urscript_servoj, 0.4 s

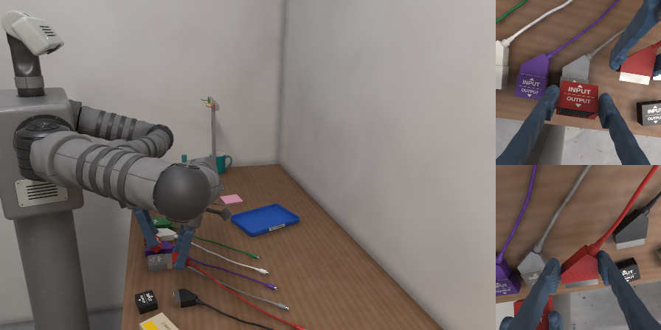R joints 89 61 -108 129 -115 94 52, 320 -241 77, -25 6 -97, -23 -97 0, 49. L joints 73 -9 -93 119 107 -130 158, 268 -144 106, 25 -7 -96, -24 -97 1, 54. Camera 67 -1129 663, 43 84 -33, 89 -45 2
servoj([1.5590, 1.0626, -1.8821, 2.2577, -2.0094, 1.6370, 0.9093]) # right
rq_move(154) # right
servoj([1.2733, -0.1539, -1.6243, 2.0772, 1.8742, -2.2647, 2.7537]) # left
rq_move(145) # left

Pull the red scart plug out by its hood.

servoj([1.4531, 1.0336, -1.9177, 2.2658, -2.0981, 1.5467, 0.9929]) # right
rq_move(183) # right
servoj([1.2659, 0.0036, -1.6010, 2.1472, 1.8061, -2.2634, 2.6585]) # left
rq_move(174) # left
